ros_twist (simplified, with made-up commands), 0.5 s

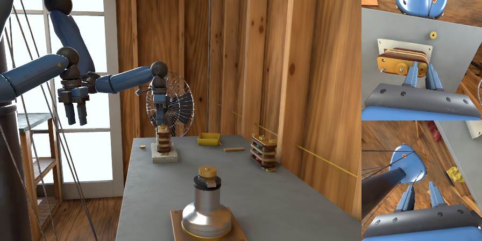R 198 -90 1033, 6 6 -100, 90 -43 3, 38. L 505 69 990, 0 0 -100, 6 100 0, 24. Base. Camera 441 -1072 1227, 13 97 -20, 99 -14 0

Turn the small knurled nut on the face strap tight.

right_twist: {linear: {x: 0.000, y: 0.000, z: 0.000}, angular: {x: 0.00, y: 0.00, z: 0.00}}
right_gripper: {position: 0.038}
left_twist: {linear: {x: -0.001, y: 0.000, z: 0.000}, angular: {x: 0.01, y: -0.02, z: -2.08}}
left_gripper: {position: 0.019}
cmd_vel: {linear: {x: 0.000, y: 0.000}, angular: {z: 0.000}}
